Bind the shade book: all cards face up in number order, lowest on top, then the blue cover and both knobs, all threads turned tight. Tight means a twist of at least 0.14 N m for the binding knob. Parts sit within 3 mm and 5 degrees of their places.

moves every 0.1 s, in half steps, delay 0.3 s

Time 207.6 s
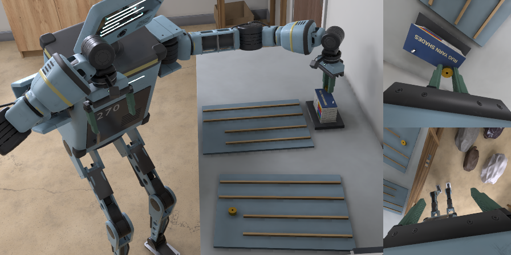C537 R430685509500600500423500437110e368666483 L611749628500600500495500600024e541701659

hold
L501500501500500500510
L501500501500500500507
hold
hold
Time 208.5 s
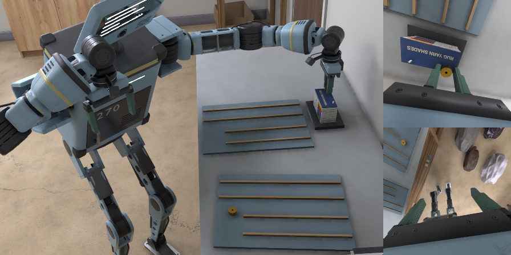C537 R430685509500600500423500437110e368666483 L612749628500600500492500600031e541701659

L500502500500384500500
L500500500500384500500
L500500500500382500500e501496499
L500500500500382500500
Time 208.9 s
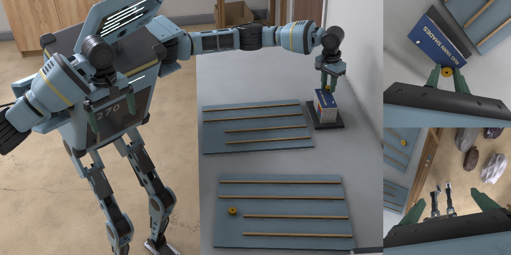C537 R430685509500600500423500437110e368666483 L612750629500600500422501562031e541702659

L500498500500382500500
L499500499499384501500
L500502500500384500500
L500502500500384500500
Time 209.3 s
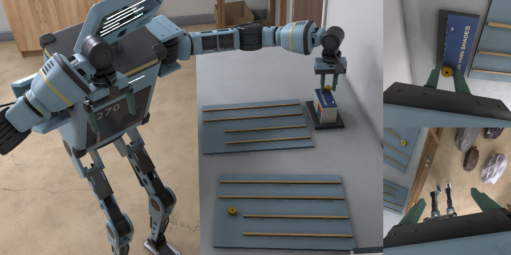C537 R430685509500600500423500437110e368666483 L612749628500600500402501479031e541702659

L500500500500382500500e499496501
L500498500500382500500
L500498500499382499500
L500500500500382500500
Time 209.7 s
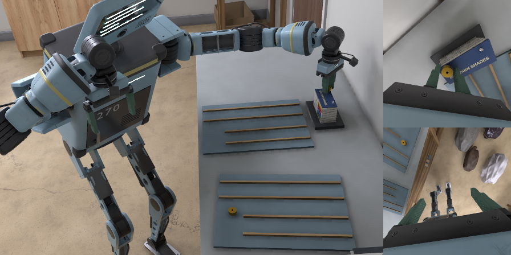C537 R430685509500600500423500437110e368666483 L612750628500600500452500412031e541702659

L499500501500384500500
L500500500499384499500
L501500501499384499500
L500500500500384500500e500494500
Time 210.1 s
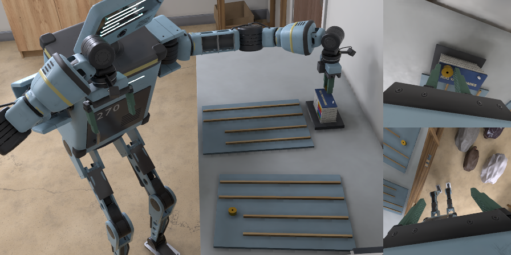C537 R430685509500600500423500437110e368666483 L611749628500600500537500407031e541703659

L499500499500382500500
L500500500500384500500
L500502500500384500500
L500502500499384499500
